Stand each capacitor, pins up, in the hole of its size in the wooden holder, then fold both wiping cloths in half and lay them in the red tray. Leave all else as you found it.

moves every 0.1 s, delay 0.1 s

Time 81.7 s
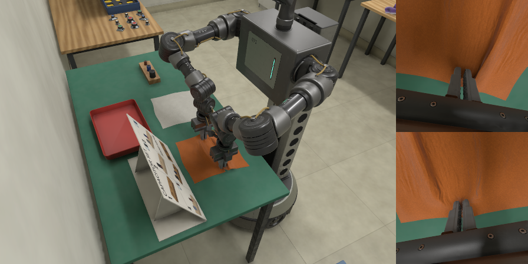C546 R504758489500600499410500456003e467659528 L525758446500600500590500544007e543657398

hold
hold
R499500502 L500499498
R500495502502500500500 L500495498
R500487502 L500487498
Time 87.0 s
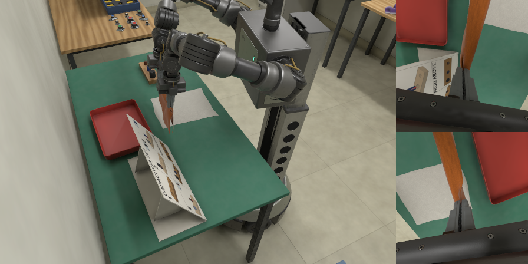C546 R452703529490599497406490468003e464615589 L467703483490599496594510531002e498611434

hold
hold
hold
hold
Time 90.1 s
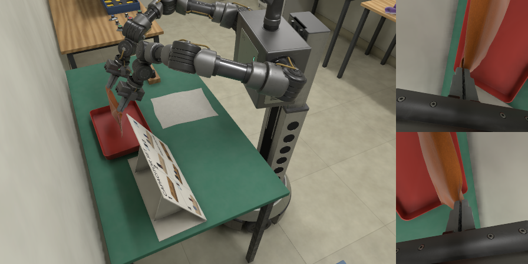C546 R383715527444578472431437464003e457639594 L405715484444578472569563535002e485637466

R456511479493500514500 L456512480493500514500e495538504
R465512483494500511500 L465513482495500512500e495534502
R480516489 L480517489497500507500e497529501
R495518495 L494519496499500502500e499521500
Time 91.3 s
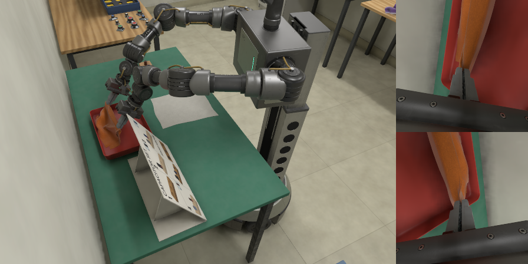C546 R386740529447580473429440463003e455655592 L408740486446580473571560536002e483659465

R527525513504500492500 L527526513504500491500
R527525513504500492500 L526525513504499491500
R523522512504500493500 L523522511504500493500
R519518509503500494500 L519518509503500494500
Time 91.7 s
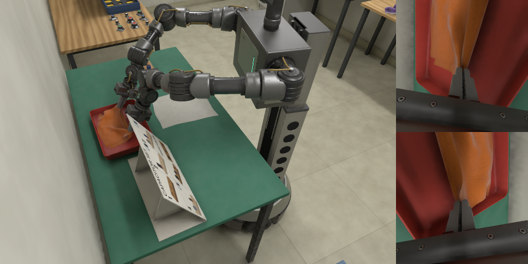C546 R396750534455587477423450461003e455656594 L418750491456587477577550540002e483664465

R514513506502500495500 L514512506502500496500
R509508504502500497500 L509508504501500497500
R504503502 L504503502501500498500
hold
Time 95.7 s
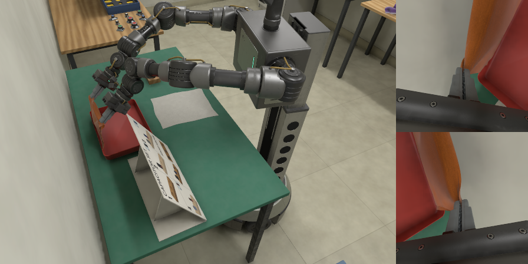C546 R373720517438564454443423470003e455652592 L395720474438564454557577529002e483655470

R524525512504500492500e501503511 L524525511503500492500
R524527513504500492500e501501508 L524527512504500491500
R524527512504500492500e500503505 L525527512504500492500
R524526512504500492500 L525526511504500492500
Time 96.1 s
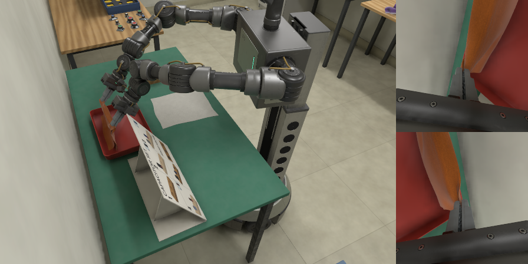C546 R383730521445572458436431467003e455653596 L404730479445572458565569533002e483658469

R524526512504500491500 L525526511504500491500
R524526512504500491500 L524526512504500491500
R525527512505500491500 L524527512504500492500
R525527512505500492500 L524527512504500492500
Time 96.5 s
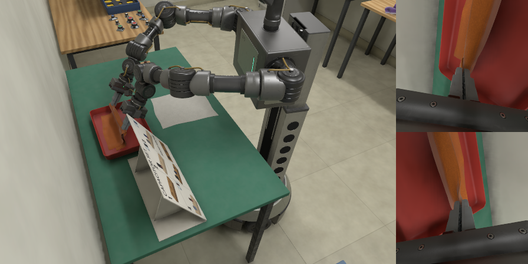C546 R392741526453580462428441463003e456655598 L414741484453580462572559536002e483663468

R524526512504500492500 L524525511504500492500
R522524511504500492500 L522523510504500492500
R519521510503500493500 L519520509503500493500
R514515507503500495500e500501498 L514516507502500495500
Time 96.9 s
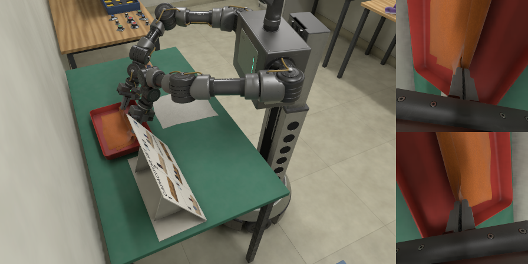C546 R401750531462586467423451460003e456658599 L423750488462586467578549539002e484668468

R509509505502500497500 L509510504502500497500
R504503501 L505504502
hold
R500500500
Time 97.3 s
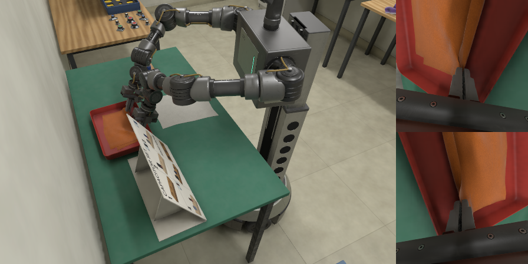C546 R404754532465588469421454459003e456658599 L426754490465588469579546540002e484669468

hold
hold
R500499500500500500510 L500499500500499500507
R501499500500500500519 L500499500500499499519
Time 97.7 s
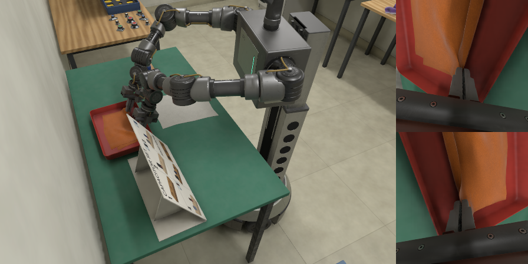C546 R404754532465588469421454459003e456658599 L426754490465588469579546541002e484669468

R501498500 L501498500
R501497500500500499518 L501497501500500500511
R502493501 L502494501500500500500e499492500
R504487501501500498500 L503490501501500498500e498487501
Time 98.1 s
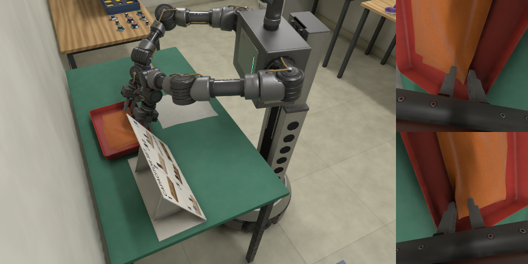C546 R405753533466589469421455459023e456657599 L426753490466589469579545541023e484668469

R507478503502500497500 L505480503501500497500e498476501
R510472504503500495504 L508473505502500496504e498468500
R515470508503501494500 L513470507503500495500
R523475513504501494505e501485505 L520474511504501494504e500465498
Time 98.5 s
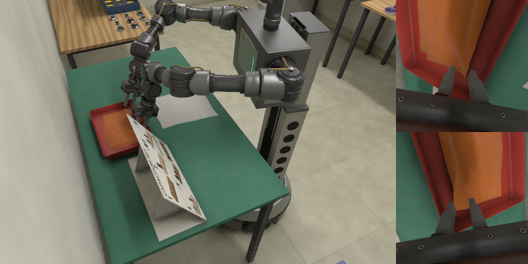C546 R408743535471591472418461458027e456649601 L429744492470591471581540542027e483658468

R535482521505502493500e505478517 L530480518505502493500e501464501
R545490528506502492504e507478521 L540487524505502492505e503462502
R552493533506503492500e508480523 L548492530507503491500e503468504
R555497534507503492504e508487523 L552496532507503491504e503479503
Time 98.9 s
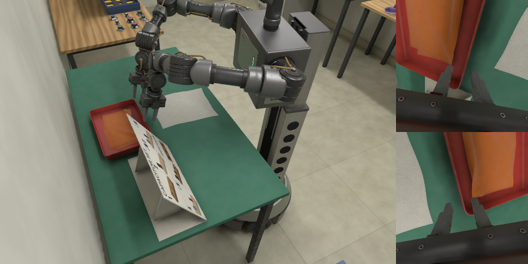C546 R424738545479596479414472458036e459641609 L443738501478595479586529542036e484644469

R555497534507503491500e508488522 L553497533507503491500e502490500
R555498534507503491504e508489520 L553498533508503491504e501497500
R555498534507503491500 L553497534508504491500e501495502
R555498534508503491504 L553497534508504491504e502492506
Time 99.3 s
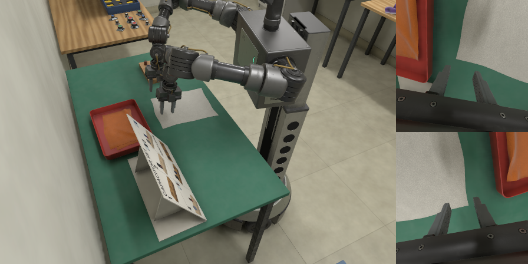C546 R445737558489599489410485460044e462637618 L464737514489599489590514540044e484640469

R554499533507503491500 L551498533507503492500e502495510
R550502530507503492500 L546502529506503492500
R538509523505503494500 L534509522505502494500
R525515515504502496500 L522515515504501496500
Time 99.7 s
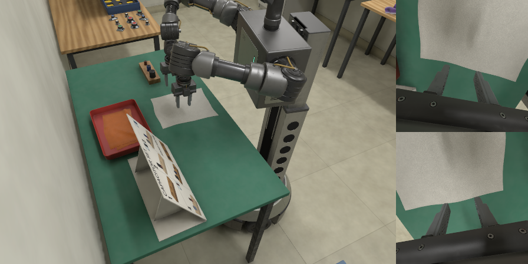C546 R464737570498600498407497463048e464636623 L482737526498600498593503537048e485641473

R513517507502501497500 L511516507502501498500
R506514503e498515502 L505513503
R502508501 L501507500501500499500
L500503500
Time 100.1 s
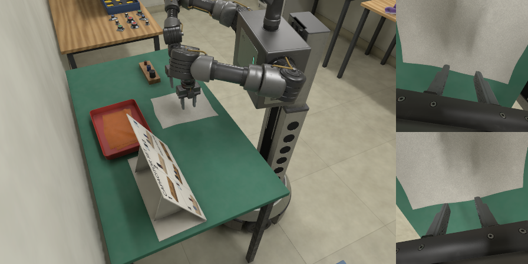C546 R467743572500600500407500464048e463641624 L485743528500600500593500537048e484646474

hold
hold
R500508498 L501508499
R500516498 L501516498
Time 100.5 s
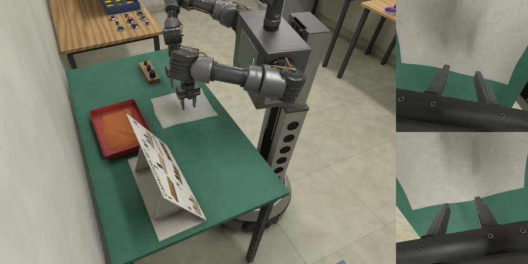C546 R467743572500600500407500464048e463642623 L485743527501600500593499537048e484646473

R500525498 L501525497500501501500
R499528498 L500528498
R500527498 L500527498
R500522499 L500522500
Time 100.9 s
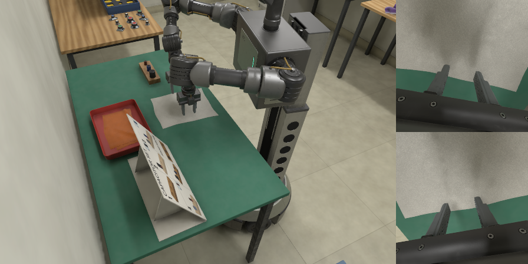C546 R467754571501600500407500464048e461650621 L485754527500600500593500536048e484654474

R500515500e499519501 L500515500
R500509500e500515503 L500509500
R500504500e501508503 L500504500
Re500503501
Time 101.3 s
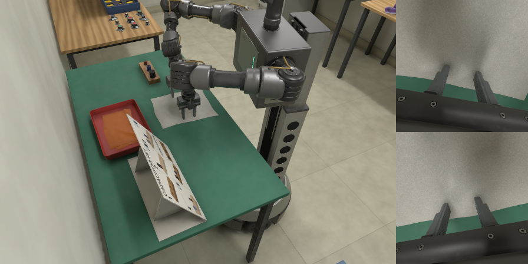C546 R467758571500600500407500464048e461655622 L485758527500600500593500536048e484658474

hold
R500502500500500500500
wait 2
R500502500500500500490 L500501500500500500490
R500502500500500500490 L500502500500500500490
R500501500500500500490 L500502500500500500490
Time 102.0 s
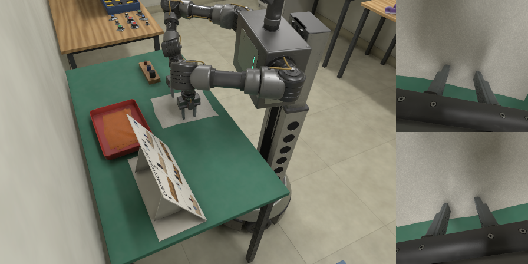C546 R467758571500600500407500463048e461655622 L485758527500600500593500536044e484658474

R500502500 L500502499500500500490
R500502500500500500490 L499502499500500500490
R500502500500500500490 L499502500500500500490
R500502500500500500490 L499502500500500500490
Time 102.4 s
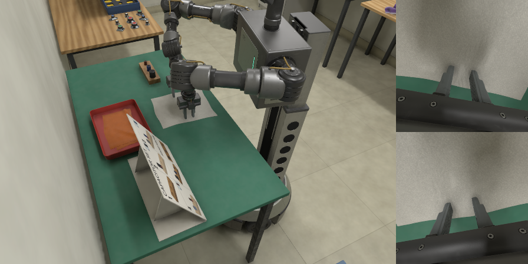C546 R467758571500600500407500463031e461655621 L485758527500600500593500536029e484658474

R499502500500500500490 L500502500500500500490
R499502500500500500490 L500502500500500500490
R499502500500500500490 L500502499500500500490
R499502500500500500490 L499502499500500500494
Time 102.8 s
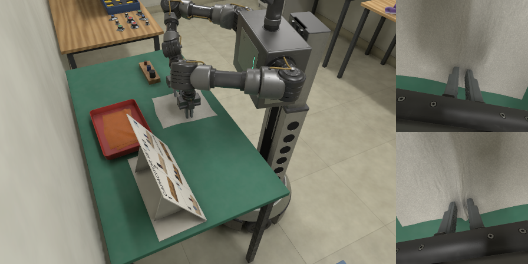C546 R467758571500600501407500463021e461655621 L485758527500600500593500536010e484658474

R499502500499500500490 L499502499500500500495
R499502501499500500492
R500502501500501500494
R500502501500501500494
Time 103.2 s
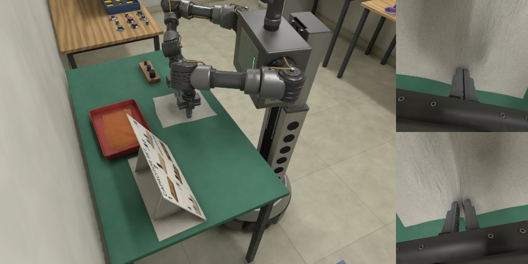C546 R467758571500600500407500463011e461655622 L485758527500600500593500536001e484658474

R499503500500500500500
hold
R500502500
hold
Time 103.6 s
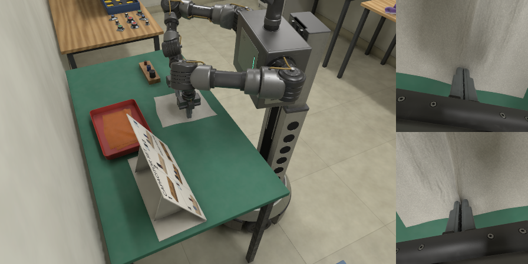C546 R467758571500600500407500463003e461655622 L485758527500600500593500536000e484658474

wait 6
R499503500
hold
R500502500
L500503500
hold
L500502500
hold
hold
R499503500
hold
R500502500
hold
hold
hold
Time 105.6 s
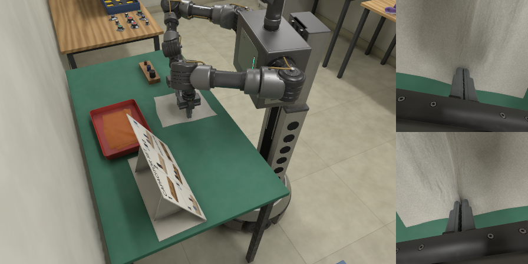C546 R467758571500600500407500463003e461655622 L485758527500600500593500536000e484658474

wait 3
R499503500
hold
R500502500
hold
L500503500
hold
L500502500
R499503500
hold
hold
L499498500
L499495500
L499493500
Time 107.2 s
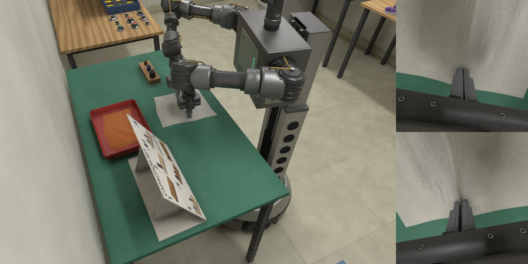C546 R467758571500600500407500463003e461656622 L485758527500600500593500536000e484657474

L500492500500500500540
L500494500500500500540
L500498500500500500540
L499500500500500500540
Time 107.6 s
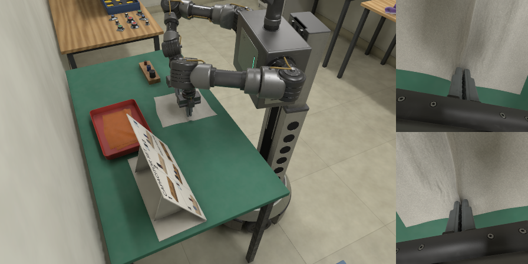C546 R467758571500600500407500463003e461656622 L485755527500600500593500536018e484656474

L499501500500500500533
hold
hold
L500500500
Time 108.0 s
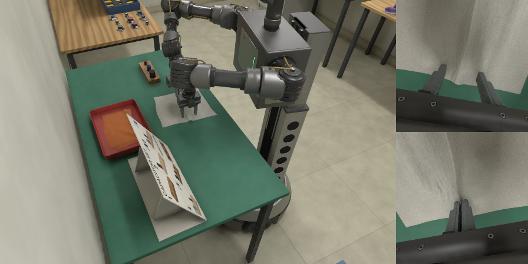C546 R467758571500600500407500463003e461656622 L485755527500600500593500536058e484656474

hold
L500503500
L499506500
L499508500
L499508500
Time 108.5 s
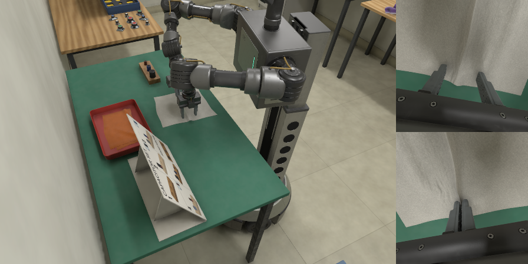C546 R467758571500600500407500463003e461656622 L485757527500600500593500536058e484657474

hold
L500502500
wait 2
L500501500500500500490
L500502500500500500490
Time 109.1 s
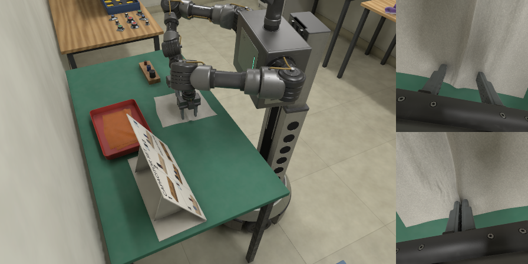C546 R467758571500600500407500463003e461656622 L485758527500600500593500536058e484658474

L500502500500500500490
L499503499500500500490
L498503499500500500490
L498503499499500500490
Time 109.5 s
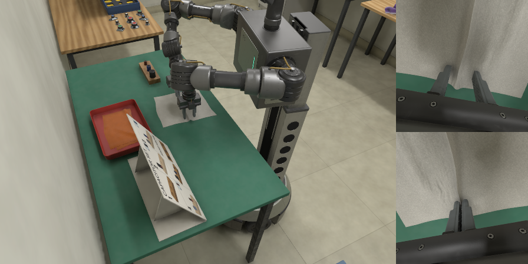C546 R467758571500600500407500463003e461656622 L485758527500600500593500536039e484658474

L499502499499500500490
L499503500500500500490
L499503500500500500490
L499502500500500500490
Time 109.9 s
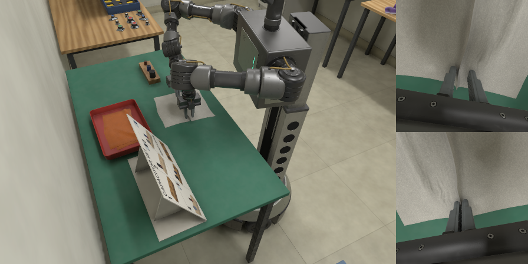C546 R467758571500600500407500463003e461656622 L485758527500600500593500536021e484658474

L499503500500500500490
L499503500500500500493
L499502500500500500494
hold
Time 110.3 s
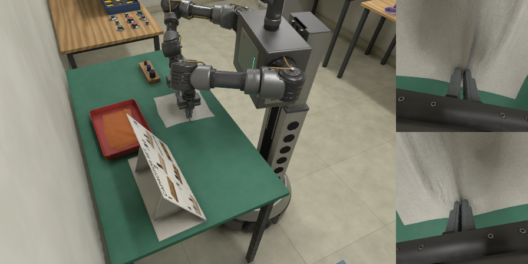C546 R467758571500600500407500463003e461656622 L485758526500600499593500536005e484658475

L501503500
hold
hold
hold
hold
hold
hold
hold
hold
hold
L501502500
hold
L500503500
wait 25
R500500500 L501499500
R500495500499501500500 L501494500
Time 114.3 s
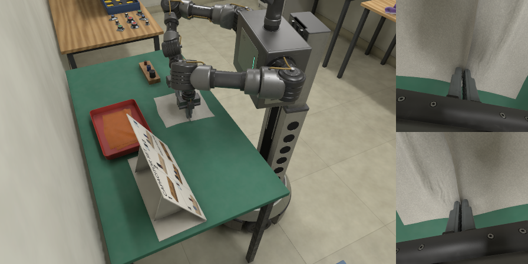C546 R467758571500600500407500463003e461655622 L485758526500600499593500536003e484658474

R500487500 L500486500500500500495
R500478500 L500477500
R501468500 L500468500
R500461499 L500461500
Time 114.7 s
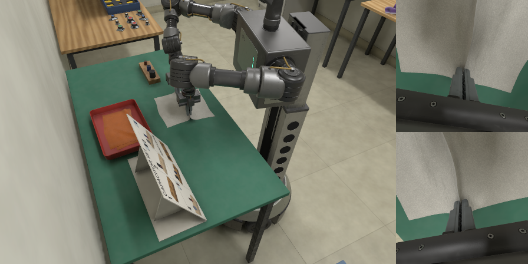C546 R467750571500600499407499464003e462650624 L485750527500600499593500536002e484652473

R499455499 L499456500
R497454499e507463503 L498454498e504464493
R493455496500500501500 L493455496500499501500e505463493
R487459493500499501500 L489459494e506465492
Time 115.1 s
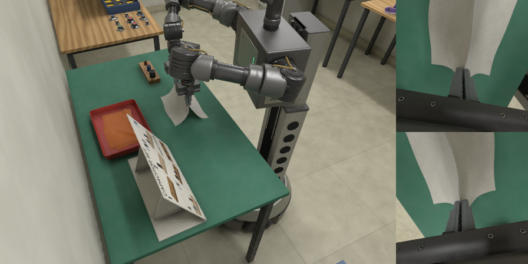C546 R466732571499600499407499464003e465636625 L483732526499600500593501536002e485639471

R478465489499498502500 L480465489499498502500e508464493
R469471485499498503500 L472471486498498503500e508467492
R460478481498498504500 L464478482498497505500e507475492
R453482476498497505500 L459482479498497506500
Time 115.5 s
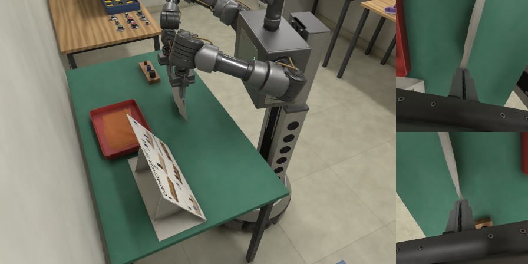C546 R455720565496600497408495462003e466628622 L474720521495600498592505539002e488626467

R448485473497497506500 L454485475497497506500
R447487472498496507500 L452487474497497506500
R448488474498497507500e493495474 L453489475497496506500
R453489477498497507500 L457489478498497507500
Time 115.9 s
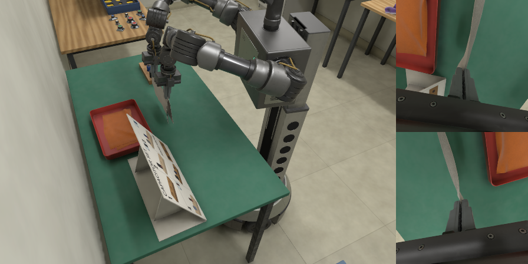C546 R435715554488599494410487458003e463626613 L455715511488599494590513543002e489623464

R460490481498497506500 L465490482498497506500
R469493485498498504500 L473492486498498504500
R478495489498499503500 L481495490498498503500
R486497493 L487497494
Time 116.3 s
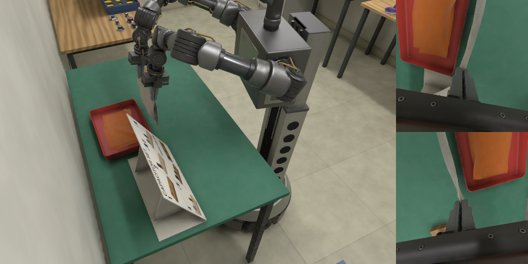C546 R422711548483598491412481456003e462626606 L444711505483598491587520545002e489622464

R494499497
R498500499500500501500
L501500500
hold
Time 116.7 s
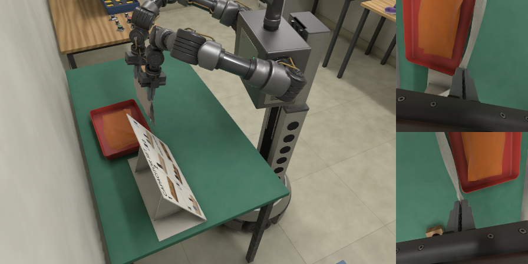C546 R420711547482598490413479456003e461626605 L442711504482598490587521545002e489622464

hold
hold
hold
hold
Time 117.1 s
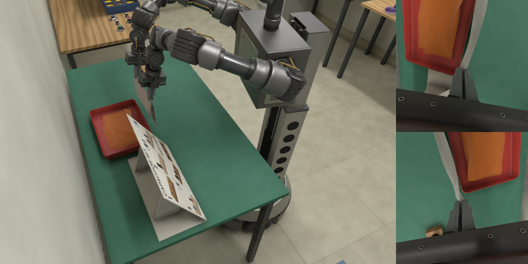C546 R420711547482598490413479456003e461626605 L442711504482598490587520545002e489623464

hold
hold
R496500498500499501500 L496500497499500502500
R491501495498499503500 L491501494498500503500e501498503
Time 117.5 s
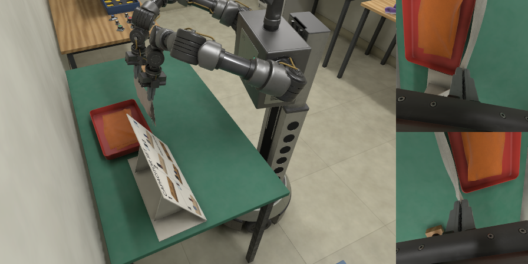C546 R420711547481598490413479456003e461626605 L442711504481598490587521545002e489623464

R483502489496499506500 L482503489496499506500e500500505
R474504484494499508500 L473504484494499508500e499504507
R464505478493499511500 L463505479492499511500e498508509
R457506473491499514500 L456506474491499514500e497511511
